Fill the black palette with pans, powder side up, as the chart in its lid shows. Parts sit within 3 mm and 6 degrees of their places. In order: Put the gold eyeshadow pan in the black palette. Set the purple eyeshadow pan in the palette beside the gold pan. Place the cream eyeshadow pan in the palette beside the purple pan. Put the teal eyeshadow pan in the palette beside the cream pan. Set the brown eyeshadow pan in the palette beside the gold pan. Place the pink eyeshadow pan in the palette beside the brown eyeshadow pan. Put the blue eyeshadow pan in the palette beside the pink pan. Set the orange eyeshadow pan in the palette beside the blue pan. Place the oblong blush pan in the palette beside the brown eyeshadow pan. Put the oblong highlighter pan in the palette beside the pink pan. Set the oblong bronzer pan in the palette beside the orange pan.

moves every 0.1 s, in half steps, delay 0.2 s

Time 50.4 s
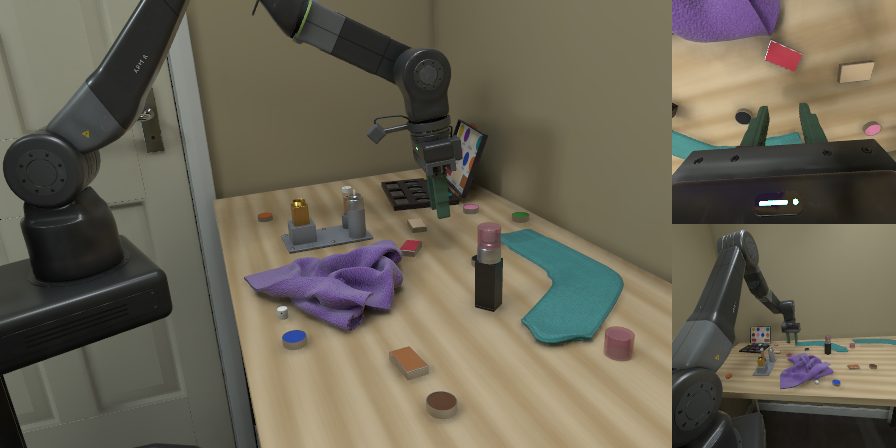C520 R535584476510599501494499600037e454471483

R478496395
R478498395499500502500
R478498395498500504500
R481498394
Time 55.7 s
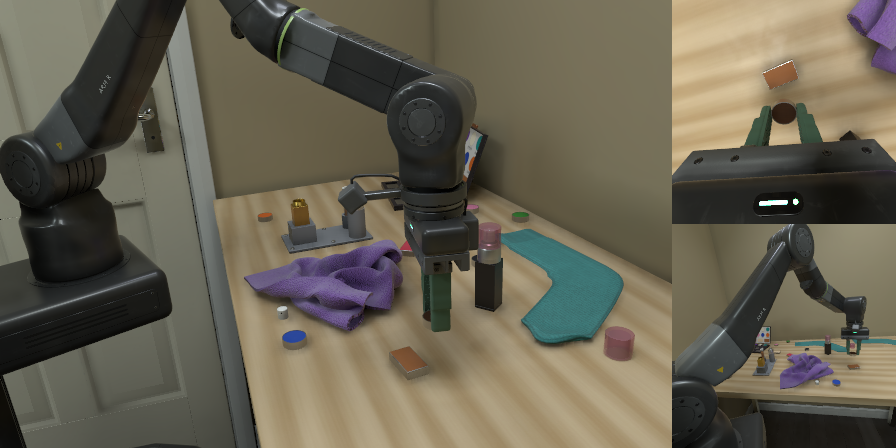C520 R520586397500600499493501600030e455479441

R507482609
R508484610
R508486610
R507490609
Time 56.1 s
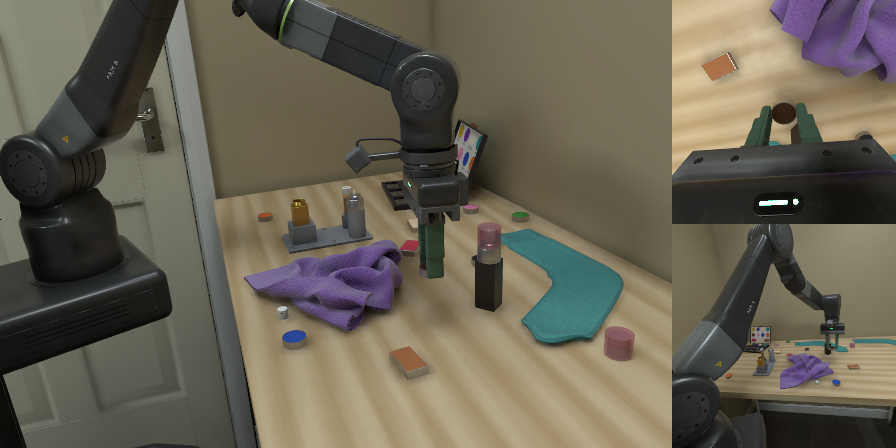C520 R522581421500600499493501600030e453472454

R508490610
R507492612
R506494611
R505496608
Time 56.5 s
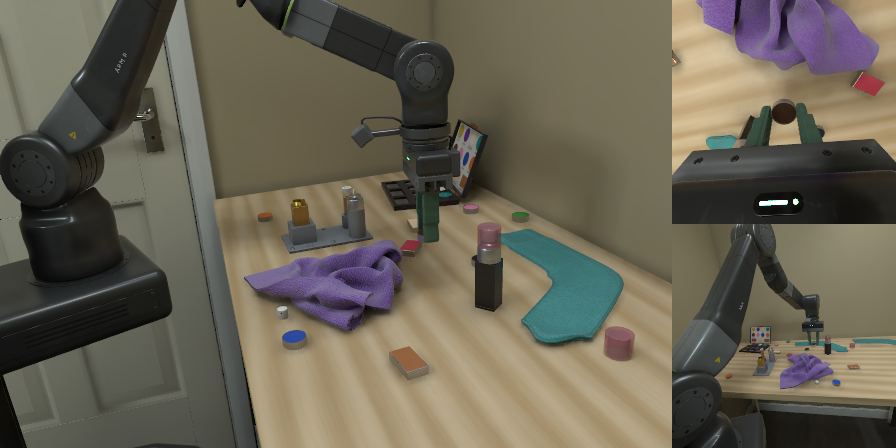C520 R525579446500600499493501600030e452468467

R507496609
R506496611
R506498611
R506500611
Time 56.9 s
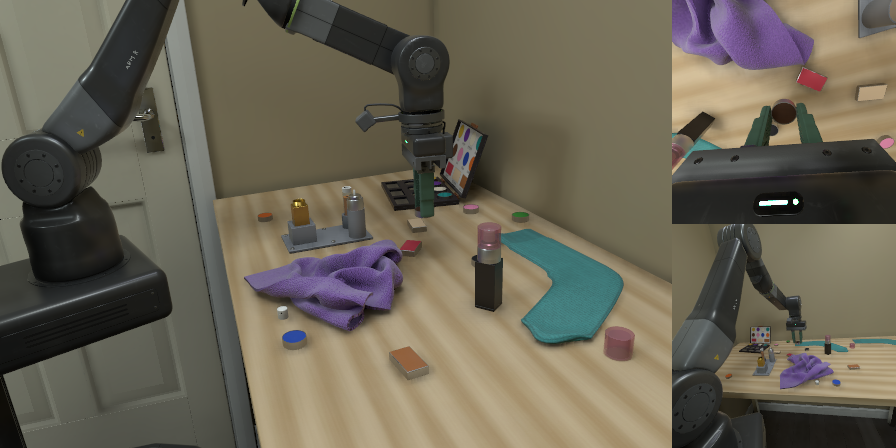C520 R527579471500600499493501600030e451468479

R506500611
R504502610
R504502610
R504504610
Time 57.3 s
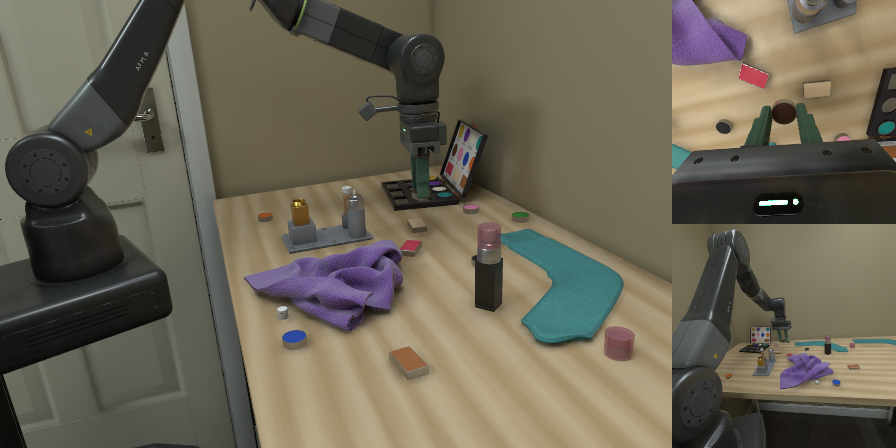C520 R529579495500600499493501600030e451470491

R504506610
R504506610
R504508610
R504508610
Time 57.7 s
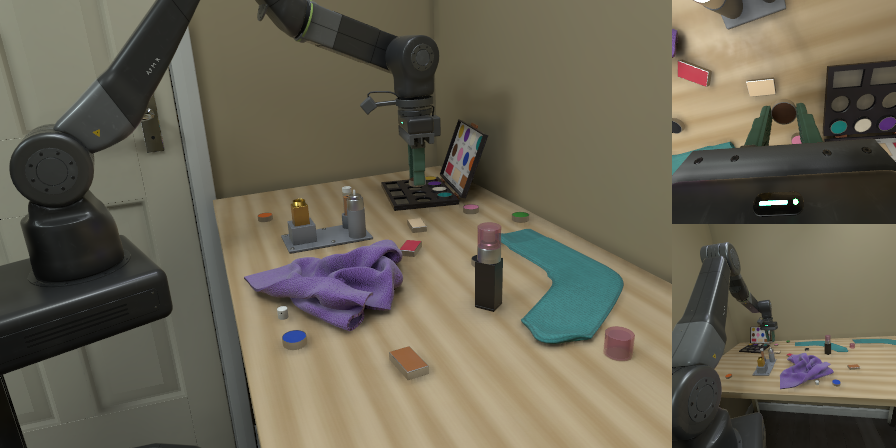C520 R531581520500600499493501600030e452474503

R505510608
R505514608
R505516608
R505518608
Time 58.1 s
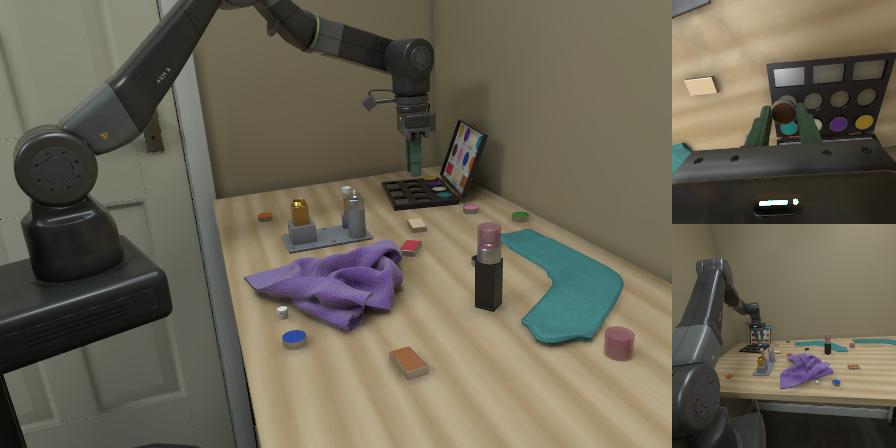C520 R532583544500600499493501600030e453482516

R505522604
R503528597
R502528576
R500526547
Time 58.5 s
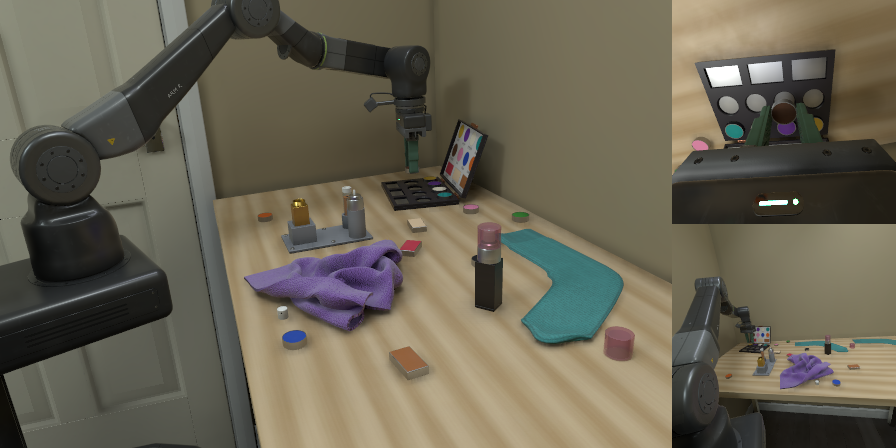C520 R534588568500600499493501600030e455495529

R500518520503500499500
hold
hold
hold
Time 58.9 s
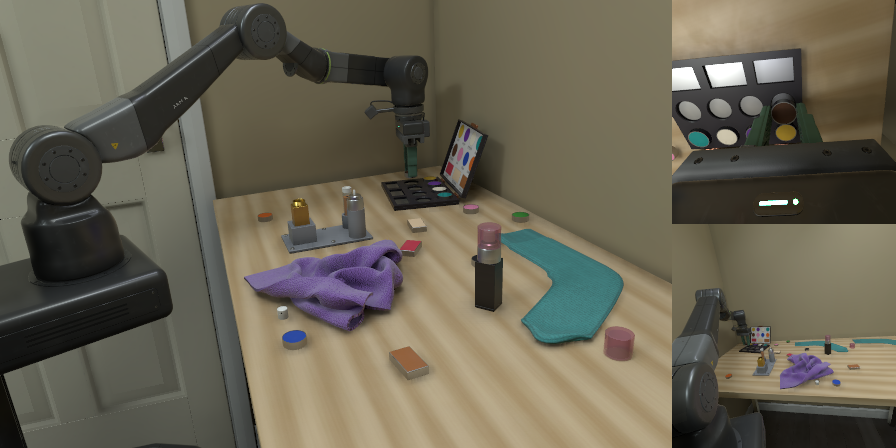C520 R535593578500600500493500600030e456505536

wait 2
R497498496
hold
R499498497
hold
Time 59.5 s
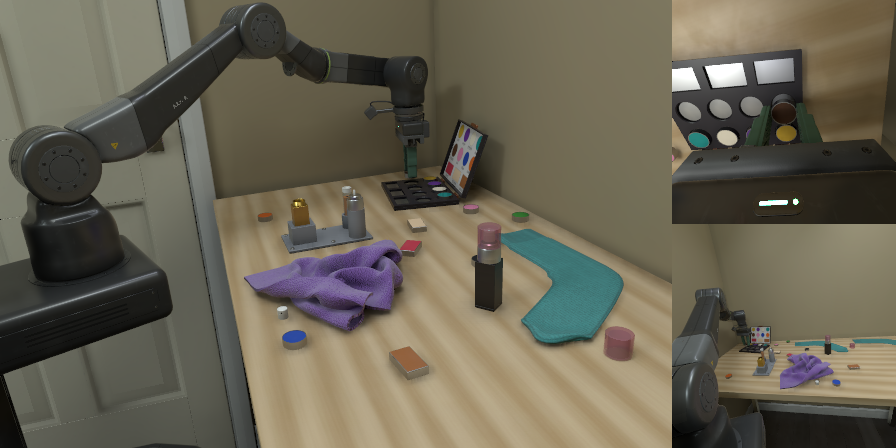C520 R534593577500600500493500600030e456505536

hold
R498506499
R498514499498500499500
R498516499
R498512499
R499510497
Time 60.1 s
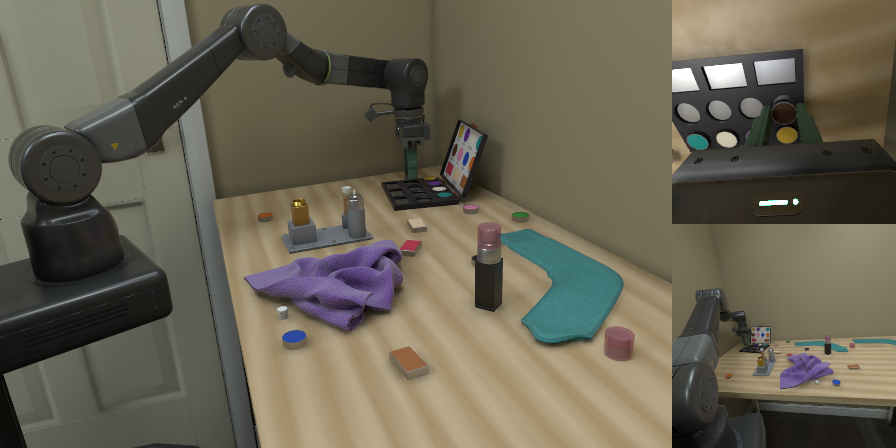C520 R534595577500600500493500600030e457506536

R499508497
hold
hold
R498500499500500500510
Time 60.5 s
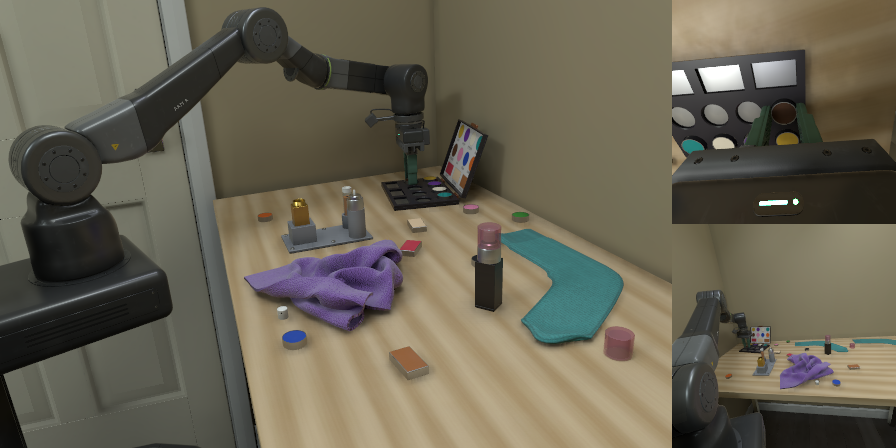C520 R534598577500600499493501600030e457507536

R498500499500500500507
hold
hold
hold
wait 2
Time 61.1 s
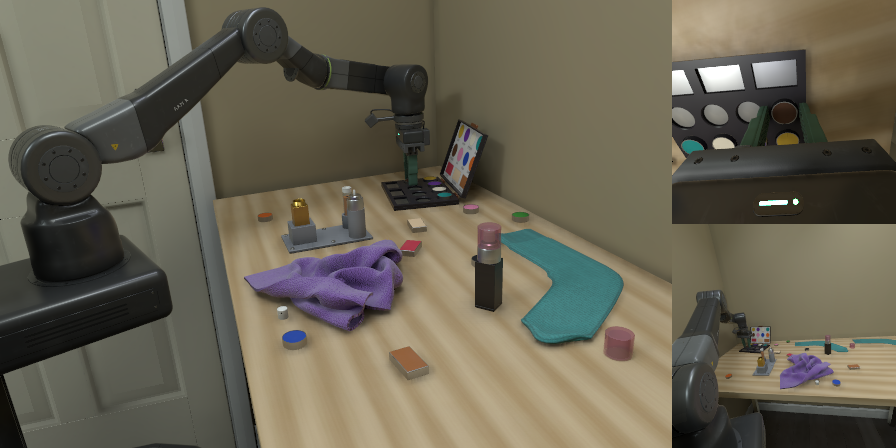C520 R534598577500600500493500600037e457507536

hold
R499486497
R501472494
R504460478501496498500
R508458460501492498500
R516464432500488500500
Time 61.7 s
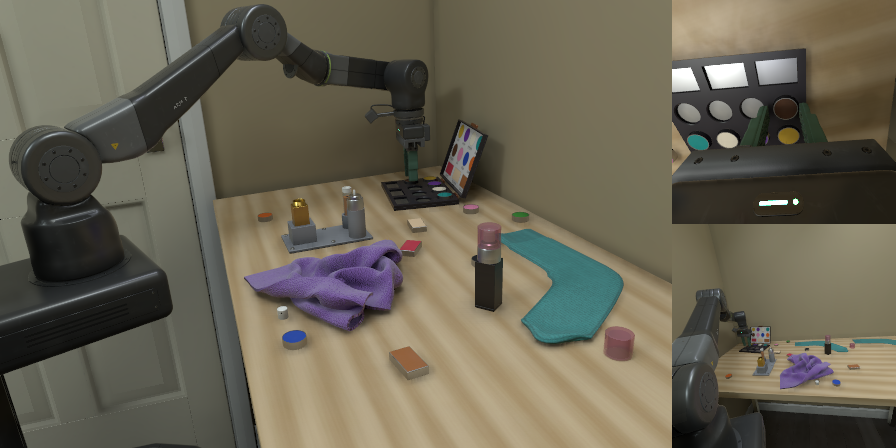C520 R535594576500600500492500600037e457505536

R523476407500484500500
R527486395501482498500
R527490395501482498500
R529494396500482500500
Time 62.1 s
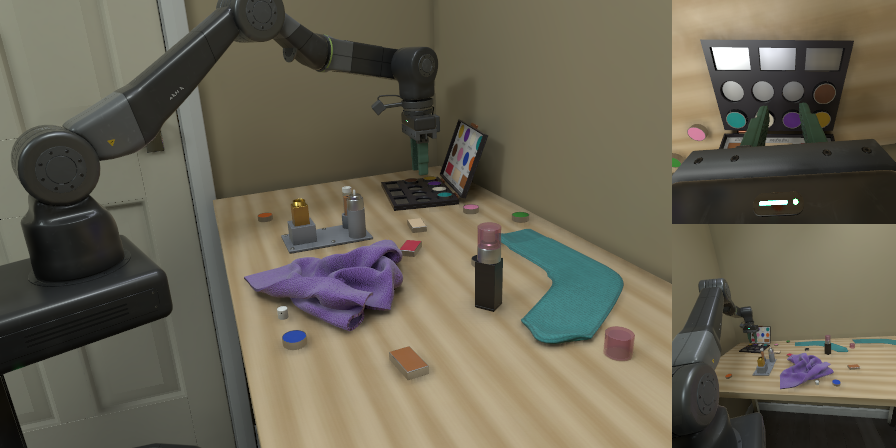C520 R539588559501600500482500598037e458497528

R533498396500482500500
R538502401498482499500
R542504409498482499500
R549508437499486502500
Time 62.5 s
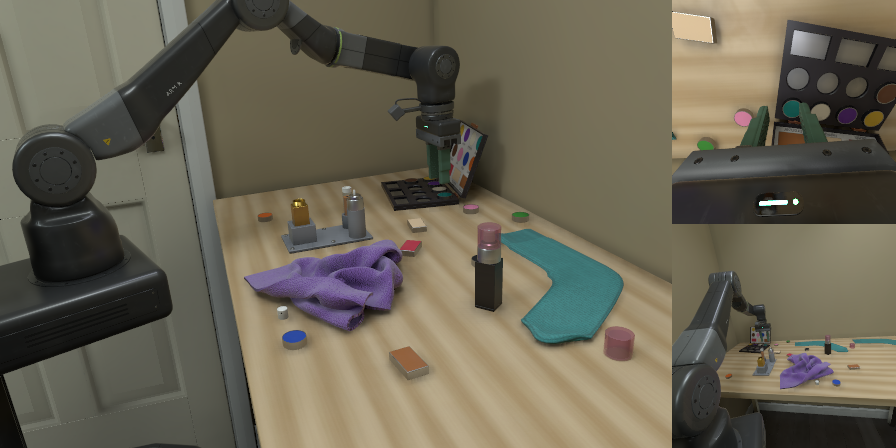C520 R546587536501600501468499595037e462492515

R553514467499492502500
R536520488
R518522495498498499500
R504512500
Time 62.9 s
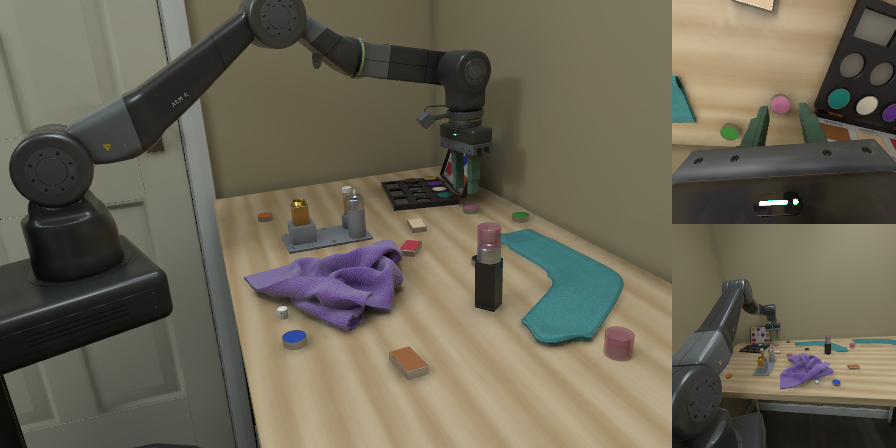C520 R557590524500600501460500592037e469500509

hold
hold
hold
hold
hold
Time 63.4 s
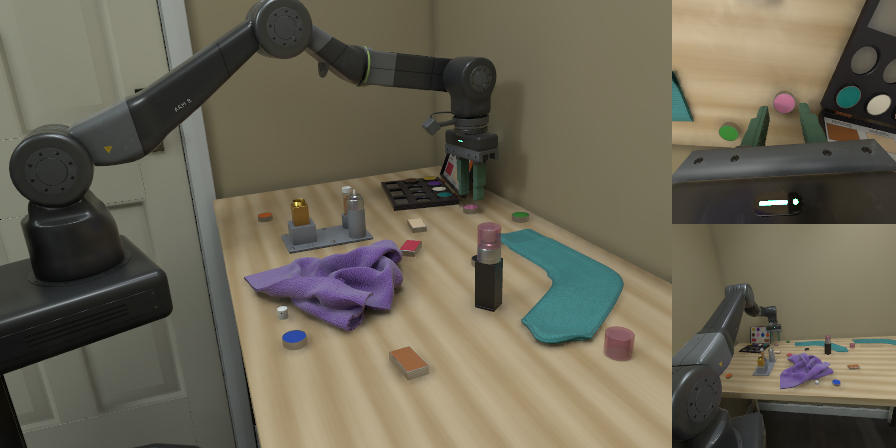C520 R558592524500600500459500591037e471504509

hold
R497498501
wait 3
R497516501500500500504
R496532500
R498532499
R498520499
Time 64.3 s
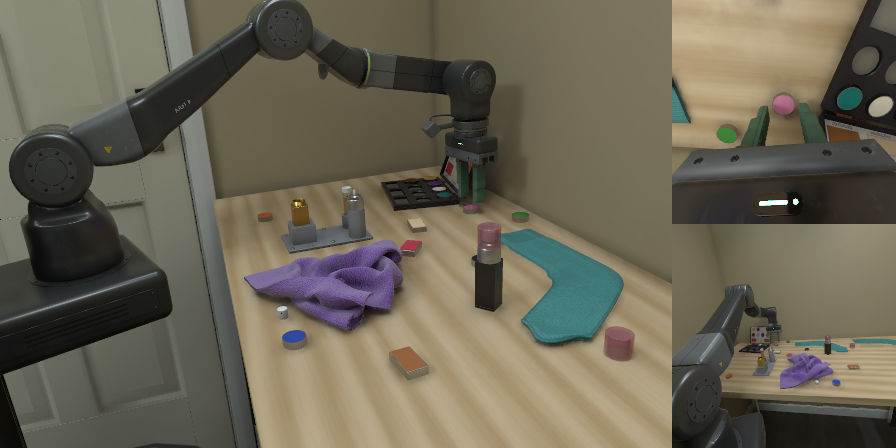C520 R558595524500600500459500591037e472505509

hold
hold
hold
hold
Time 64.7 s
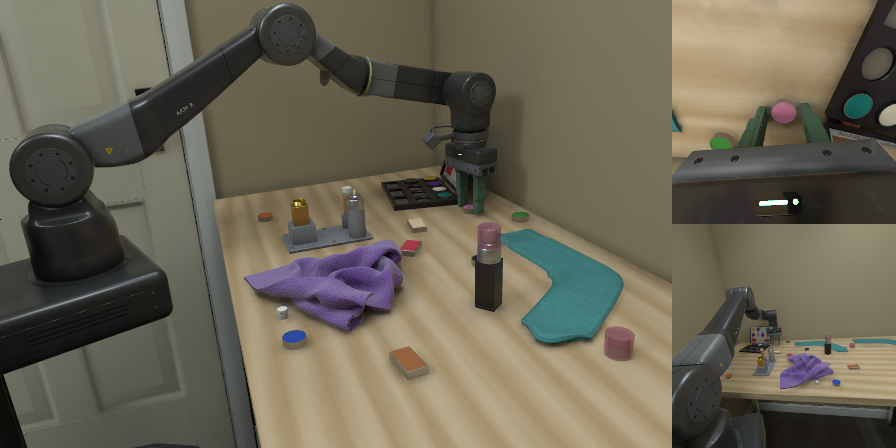C520 R558599524500600500459500591041e472507509

hold
R498498499502502501486
hold
R497500501500500500500
R497498501
hold
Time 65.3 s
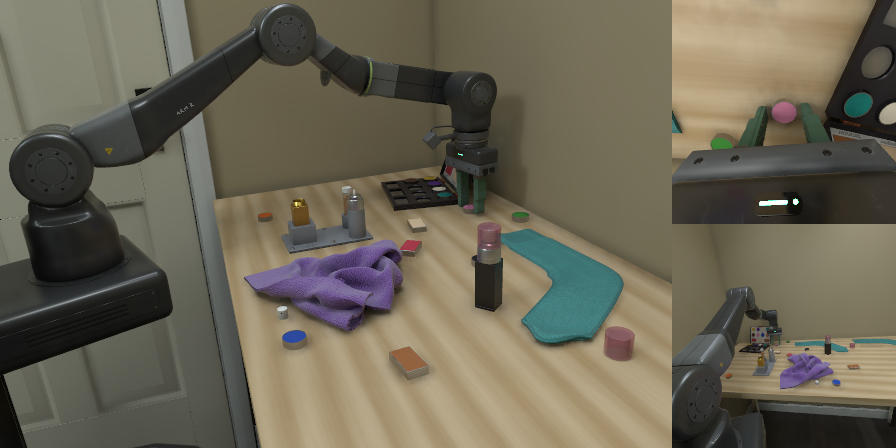C520 R558599524500600501460499592041e473507509

hold
R496490500
R496476500500500500496
R488462503501496498500
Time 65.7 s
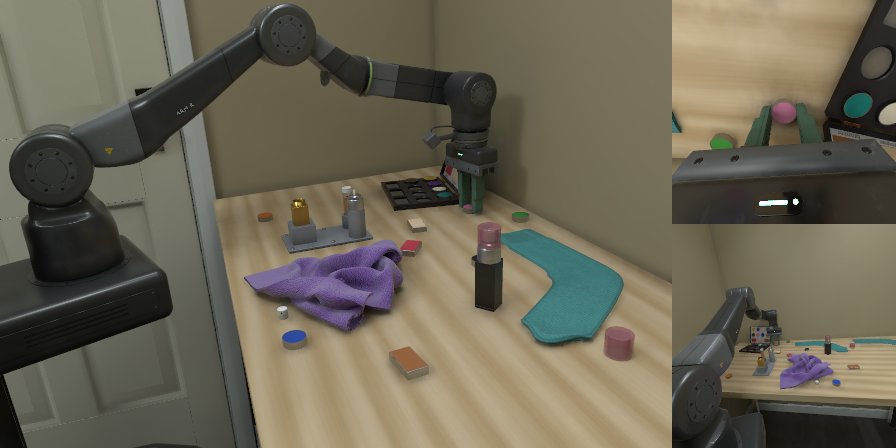C520 R558599524500600500460500592030e473507509

R474454508503492495500
R459456527503488493500
R448466551503482495500
R446478574501476498500
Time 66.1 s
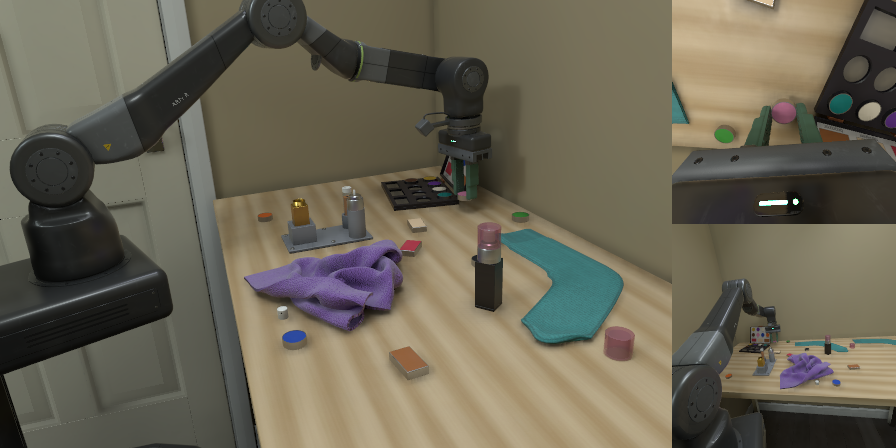C520 R554591526503600502456499590030e469500509

R450484587499474502500
R455492596498474504500
R459498598498474504500
R461506592496474503500
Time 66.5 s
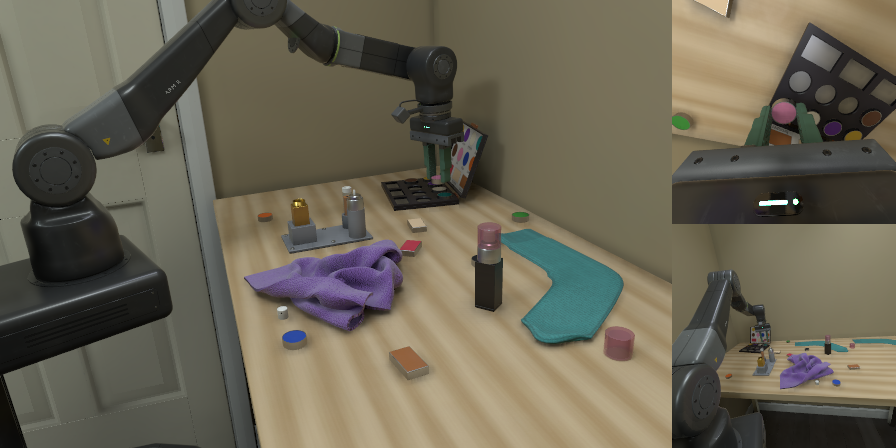C520 R543587546502600502438500579030e460491518

R466518583496476503500
R475524563498484504500
R487526533499492502500
R494520513
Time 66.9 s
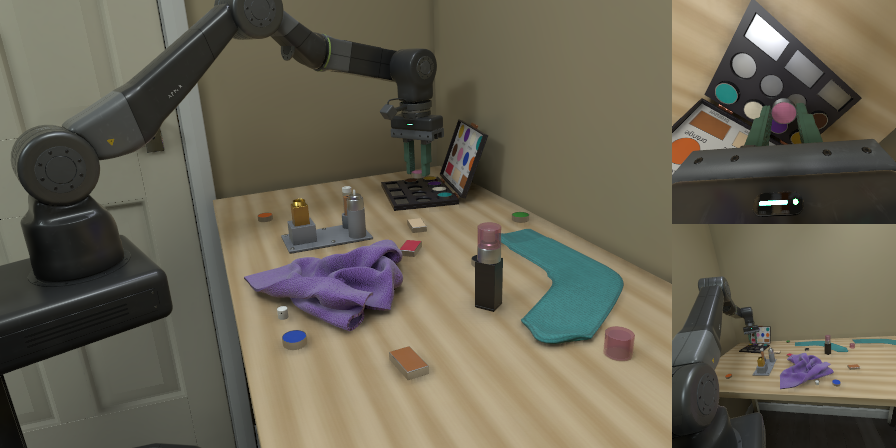C520 R536590563500600500427500568030e457495527

R496508503
hold
hold
hold
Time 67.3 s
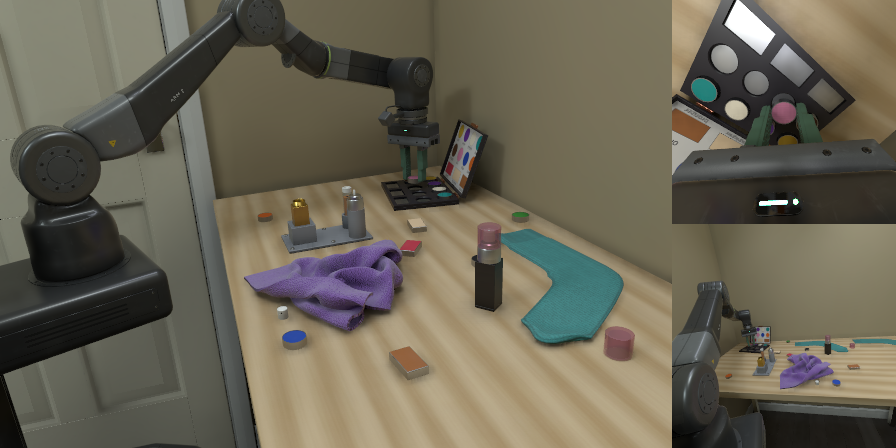C520 R535593566500600500425500566030e457499530

hold
R499498497
hold
R499498497
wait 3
R498508499
R498516499
R500516500
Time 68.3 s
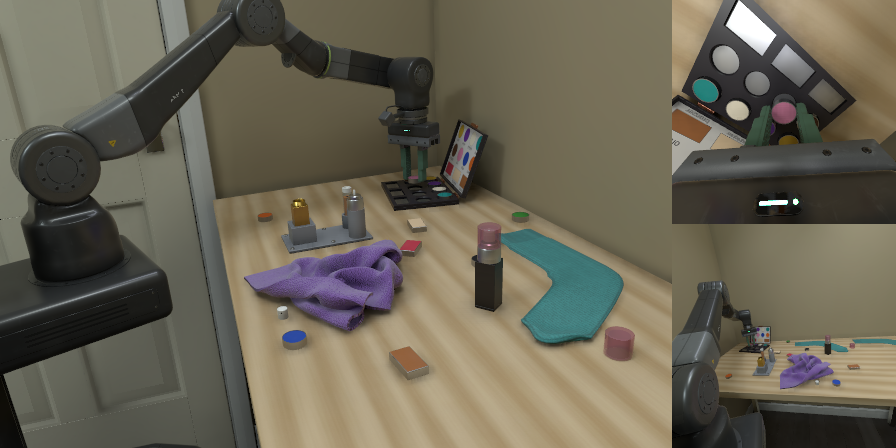C520 R535593566500600500425500566030e457499530

R500512500501498498500
R498510499
R498506499
R498504499
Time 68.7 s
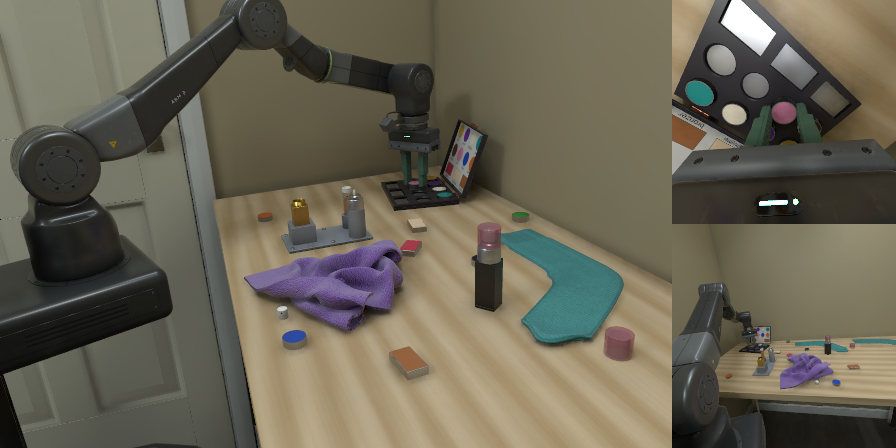C520 R535597566500600500425500566030e458500530

R498500499
hold
hold
R498500499500500500510
R498500499500500500507
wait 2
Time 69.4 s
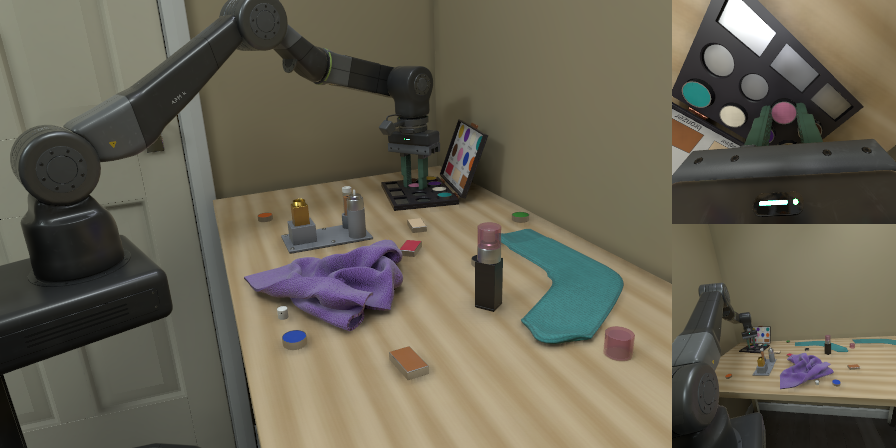C520 R535598566500600500425500566030e458501531

hold
hold
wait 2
R497488496
R495474491
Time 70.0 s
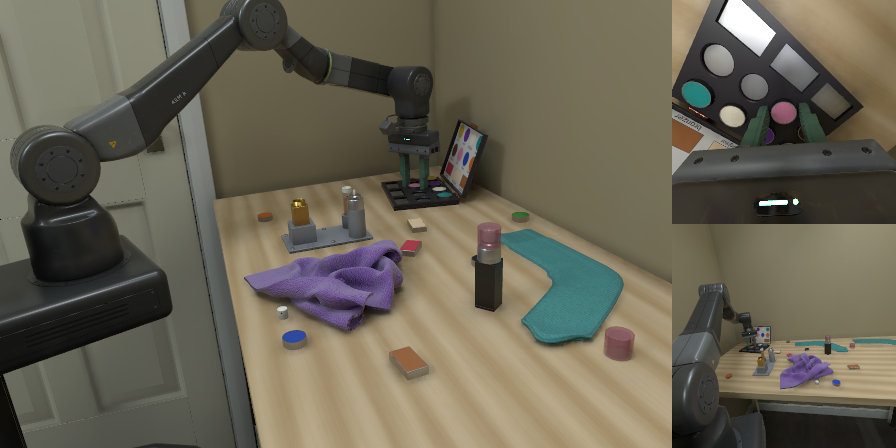C520 R535598566500600500425500566037e458501531

R489458475500502500500
R480450458
R471448435
R463450419
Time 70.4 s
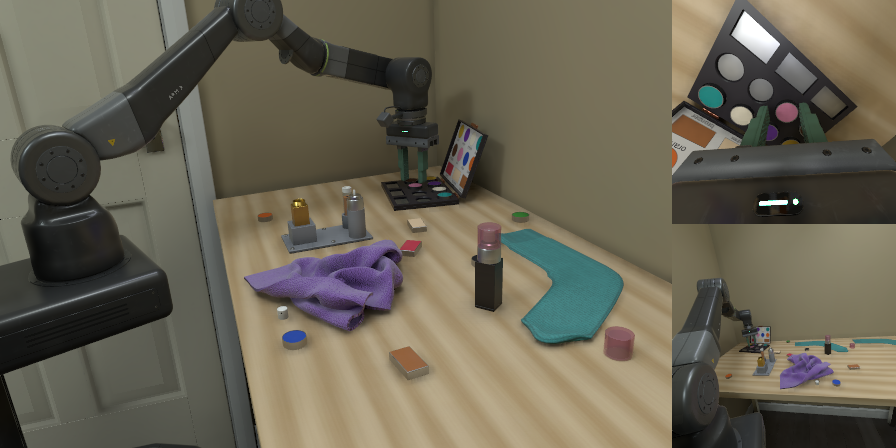C520 R534592562500600500425500566037e457496529

R459456408500502500500
R458460405
R458464405
R458466405500502500500
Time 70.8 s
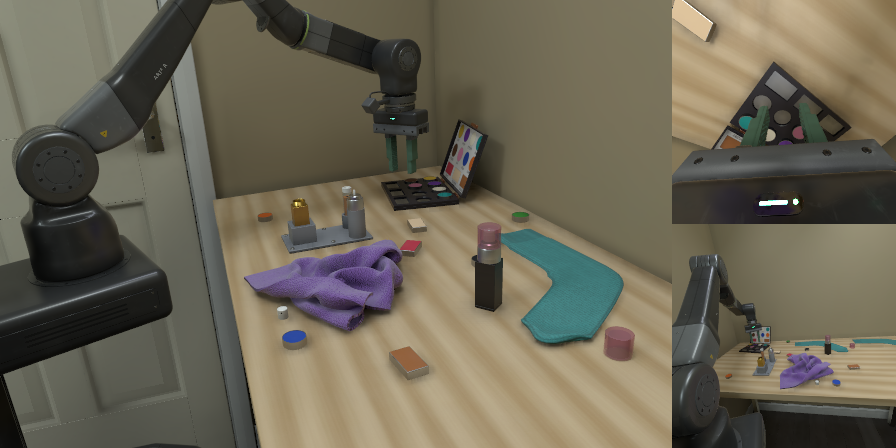C520 R526582544500600501426500567037e450479518

R459470404
R457472403
R457476403497502501500
R457478403
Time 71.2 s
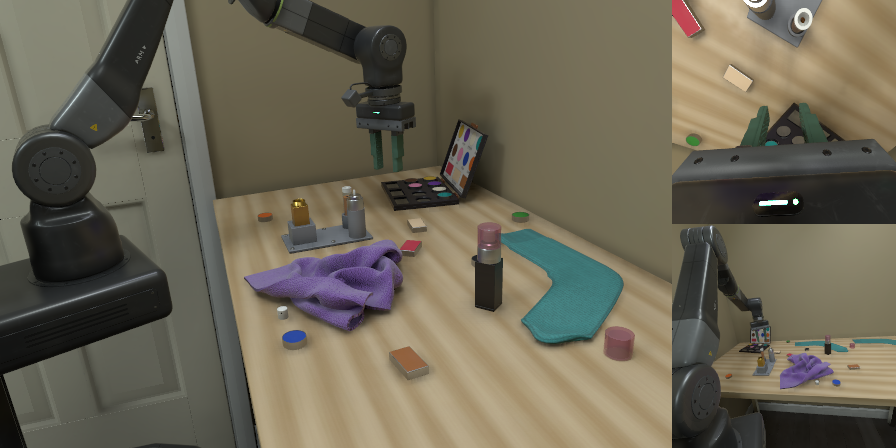C520 R516575523501600501426500568037e442466505

R457480403
R458482401500500500500
R458486401
R458488401
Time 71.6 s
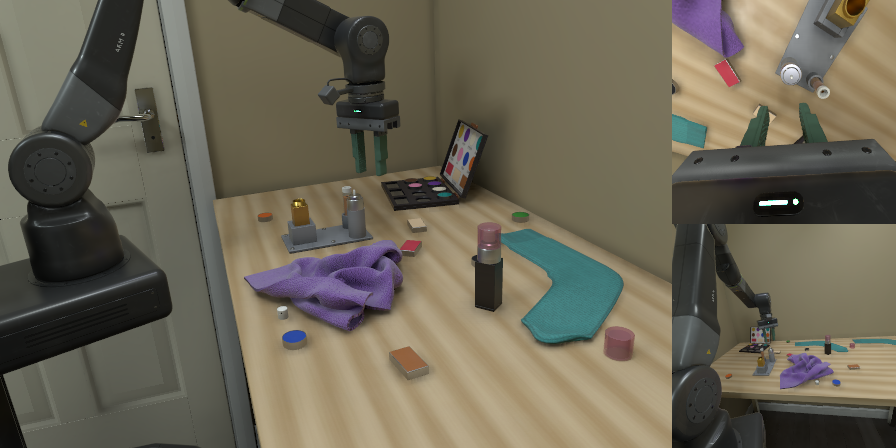C520 R507570501500600500427500568037e434457494

R458490401
R458494401
R458496401
R461498400
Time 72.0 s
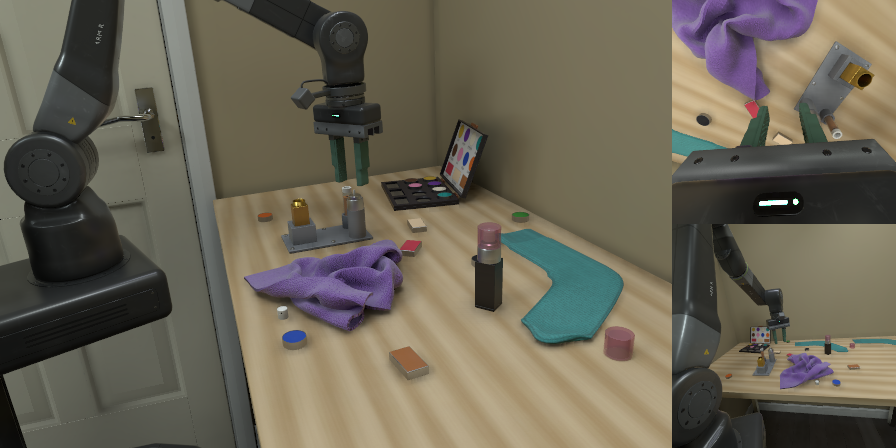C520 R498568479501600501427500568037e426451483

R461504400498498499500
R461508400
R461512398500498500500
R465516400500496500500
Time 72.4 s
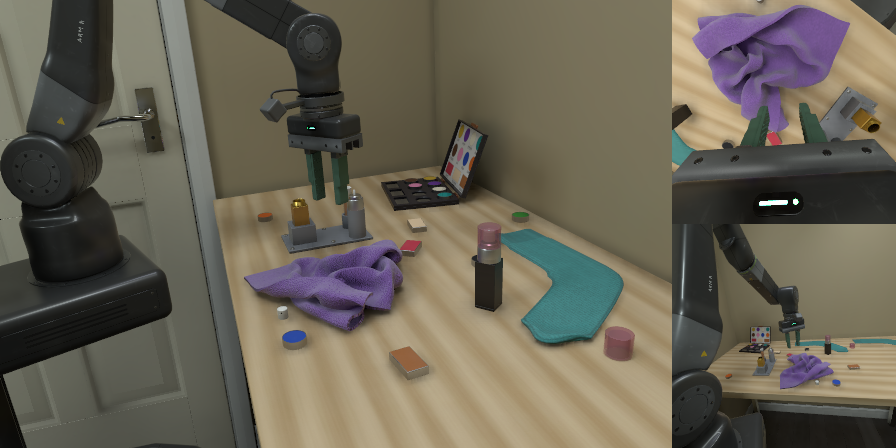C520 R487569454501600501426500568037e421448472

R467524401497496501500
R470532404497496501500
R475542407497494501500
R478550410497492501500
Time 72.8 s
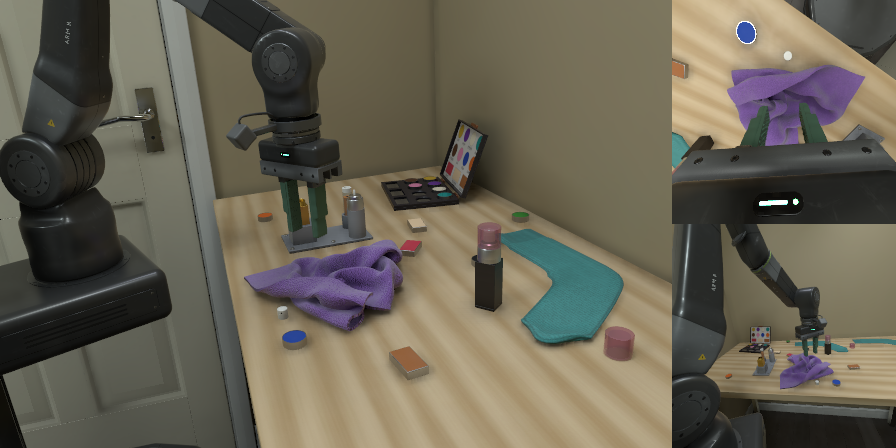C520 R480574432501600501424500565037e423450463

R483560417498490499500
R488564431498492499500
R493552455497494501500
R497536479
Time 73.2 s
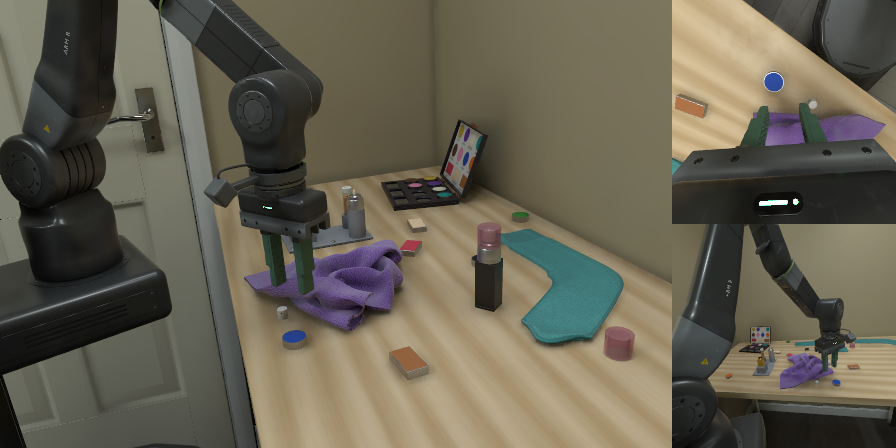C520 R476585415501600501421500561037e429454454

R499518493
hold
hold
hold
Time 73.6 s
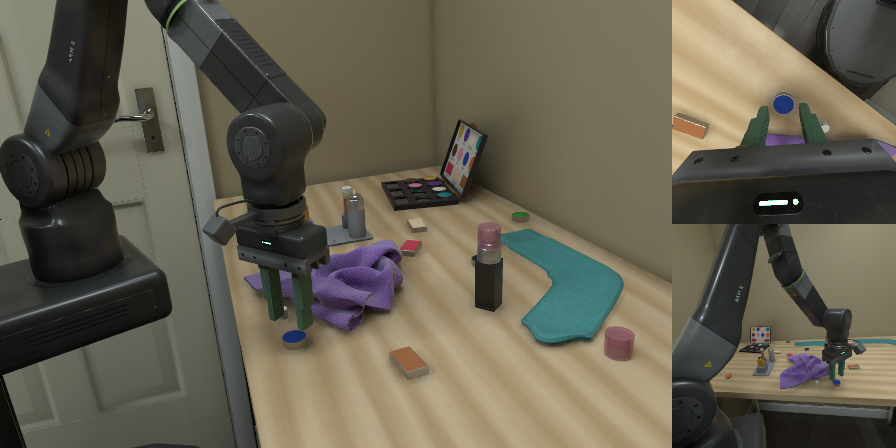C520 R476592410500600500420500559037e435459448

hold
hold
R498500504
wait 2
R499498502
hold
R499502502500500500504
R499518502
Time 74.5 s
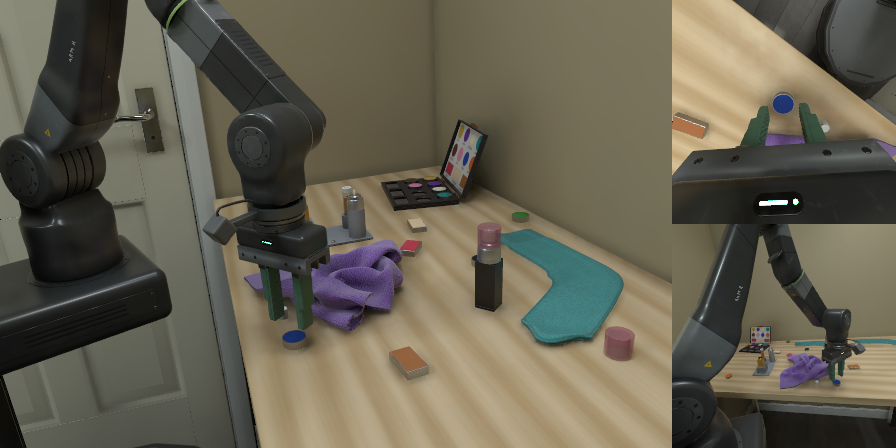C520 R476592410500600500420500559037e435459448

R502532501501498498500
R502530501
R499520502500500500500
R497510501
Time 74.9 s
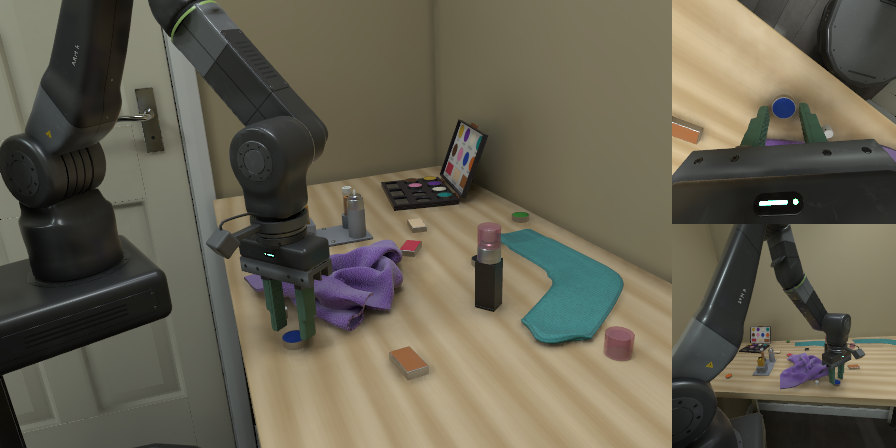C520 R476597410500600500419500559041e437461447

hold
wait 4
R499498502500500500486
hold
hold
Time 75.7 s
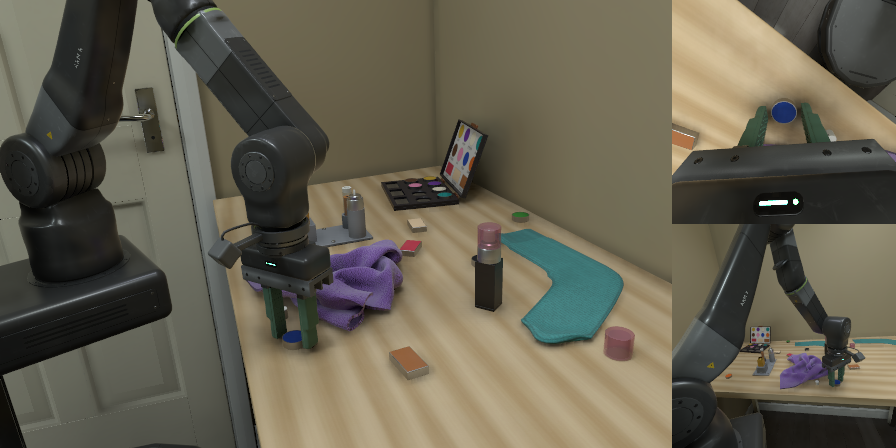C520 R476599410500600500419500559041e439463446

hold
hold
hold
R497490501500500500496
R498476504
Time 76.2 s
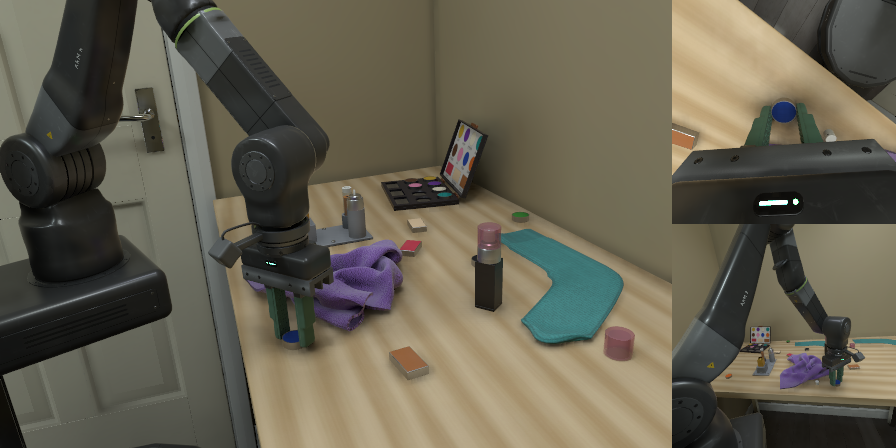C520 R476599411500600500419500559030e439463446

R500452515500502500500
R503426532500504500500
R508414550501504498500
R512416565501504498500
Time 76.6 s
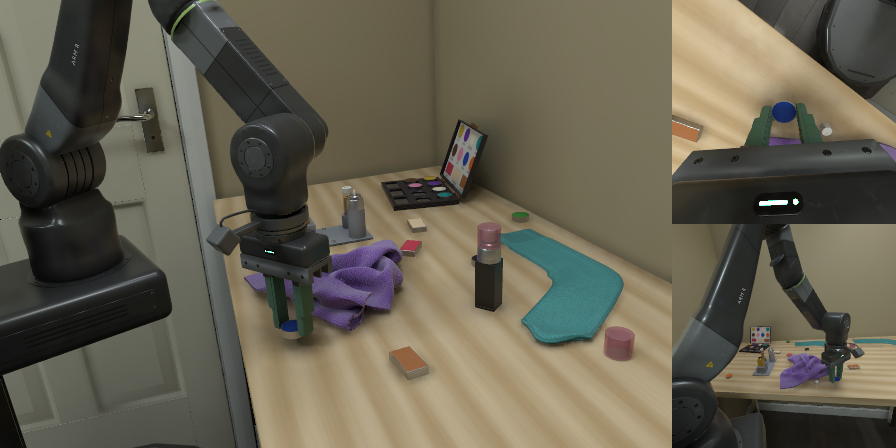C520 R476591413500600500420500560030e432457451

R517428576502506501500
R526440587502506501500
R532454592
R536468598500502500500
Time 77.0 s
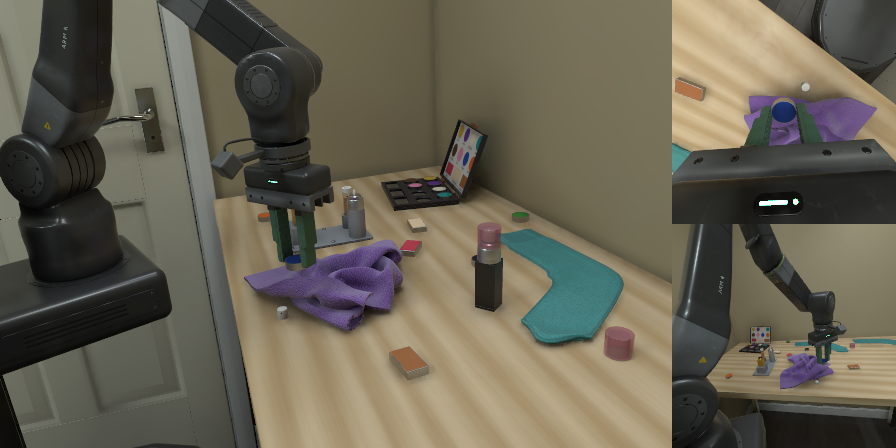C520 R479576425501600500422500563030e424451460

R539478600502504501500
R541486601
R541492601501502498500
R543496602501502498500
